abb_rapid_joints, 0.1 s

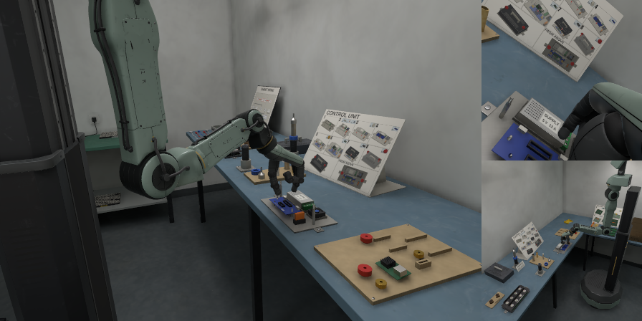R joints -35 -5 111 -19 -73 31, 481 227 882, 1 0 -100, 100 8 1, 22, tips 20 28 149, 20 85 150, 8 52 90, -14 49 80. Torso joints 749. Base. Camera 121 -662 1255, 22 93 -27, 97 -25 -5
MoveAbsJ [-35.4,-5.2,110.8,-19.0,-72.7,31.0], vmax, fine, tool0;
g_MoveTo 21.5;
Set_thumb [19.6,27.9,148.8];
Set_index [19.6,84.7,150.4];
Set_middle [7.8,52.3,89.7];
Set_ring [-13.5,48.6,79.7];
Set_torso [749.3];
Set_base [0.0,0.0,0.0];

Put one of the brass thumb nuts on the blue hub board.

MoveAbsJ [-35.3,-5.2,111.1,-19.0,-73.0,30.9], vmax, fine, tool0;
g_MoveTo 21.8;
Set_thumb [19.5,28.1,148.8];
Set_index [20.1,84.3,150.3];
Set_middle [7.4,52.8,89.8];
Set_ring [-13.5,48.0,79.4];
